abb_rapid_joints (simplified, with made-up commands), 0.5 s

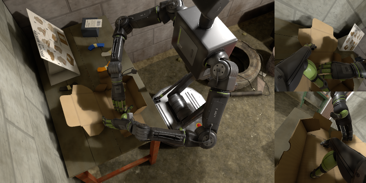R joints 63 30 -80 92 77 -48 -12, 469 2 815, -3 6 -100, 35 94 5, 96, tips 15 -15 122, 21 104 125, 4 106 125, -13 107 122, -28 103 103. L joints 39 40 -42 90 92 -48 42, 528 81 904, -23 -89 -39, -96 13 26, 96, tips 15 36 106, 21 -129 107, 4 -130 108, -12 -131 104, -31 -125 83. Torso joints 396. Base. Camera 613 589 1995, -18 -45 -87, -91 41 -2
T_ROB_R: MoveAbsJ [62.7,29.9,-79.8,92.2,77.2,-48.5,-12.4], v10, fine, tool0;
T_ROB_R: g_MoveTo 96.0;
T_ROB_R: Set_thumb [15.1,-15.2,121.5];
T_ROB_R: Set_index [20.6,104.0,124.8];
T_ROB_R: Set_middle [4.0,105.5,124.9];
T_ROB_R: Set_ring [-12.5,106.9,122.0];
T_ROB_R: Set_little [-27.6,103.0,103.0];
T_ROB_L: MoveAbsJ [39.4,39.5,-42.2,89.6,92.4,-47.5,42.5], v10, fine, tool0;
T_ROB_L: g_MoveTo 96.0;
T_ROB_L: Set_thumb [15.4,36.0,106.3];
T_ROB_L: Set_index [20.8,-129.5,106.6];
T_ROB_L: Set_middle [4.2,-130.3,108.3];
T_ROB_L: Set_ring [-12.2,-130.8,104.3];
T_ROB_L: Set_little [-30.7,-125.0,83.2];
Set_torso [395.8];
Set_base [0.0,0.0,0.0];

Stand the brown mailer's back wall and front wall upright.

T_ROB_R: MoveAbsJ [61.6,29.7,-80.6,90.6,77.5,-48.6,-13.4], v30, fine, tool0;
T_ROB_R: g_MoveTo 89.5;
T_ROB_R: Set_thumb [13.3,-7.5,122.8];
T_ROB_R: Set_index [20.7,106.0,124.7];
T_ROB_R: Set_middle [3.6,87.9,127.1];
T_ROB_R: Set_ring [-12.5,106.5,121.7];
T_ROB_R: Set_little [-27.7,104.6,102.6];
T_ROB_L: MoveAbsJ [39.5,39.4,-42.2,89.4,92.5,-47.6,42.5], v10, fine, tool0;
T_ROB_L: Set_thumb [15.3,36.1,106.2];
T_ROB_L: Set_index [21.0,-128.8,107.2];
T_ROB_L: Set_middle [4.1,-130.6,108.1];
T_ROB_L: Set_ring [-12.1,-130.9,104.2];
T_ROB_L: Set_little [-30.5,-124.8,83.4];
Set_base [0.0,-0.1,0.0];
